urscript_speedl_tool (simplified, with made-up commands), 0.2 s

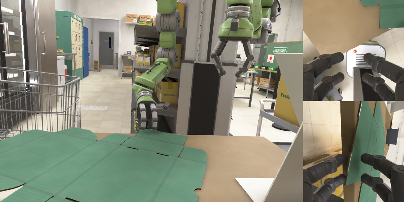R 4 249 686, 12 45 -88, 6 -89 -45, 23, tips 18 -20 146, 18 19 146, -18 20 146, -18 -20 146. L 237 43 660, 0 100 0, -91 0 42, 30, tips 18 23 146, 18 -23 146, -18 -23 146, -18 23 146. Base. Camera 253, 1 21 98, 100 -5 0

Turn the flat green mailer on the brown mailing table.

right: speedl(in_tool([0.000, 0.006, 0.009, 0.00, 0.07, -0.03]), a=5)
right: rq_move(221)
right: set_thumb([0.000, -0.011, 0.004])
right: set_index([0.000, 0.015, 0.009])
right: set_middle([0.000, 0.016, 0.009])
right: set_ring([0.000, -0.016, 0.009])
left: speedl(in_tool([0.002, -0.001, 0.001, 0.00, 0.00, 0.00]), a=5)
left: rq_move(194)
left: set_thumb([0.000, 0.000, 0.000])
left: set_index([0.000, 0.000, 0.000])
left: set_middle([0.000, 0.000, 0.000])
left: set_ring([0.000, 0.000, 0.000])
set_base([0.000, 0.000, 0.00])
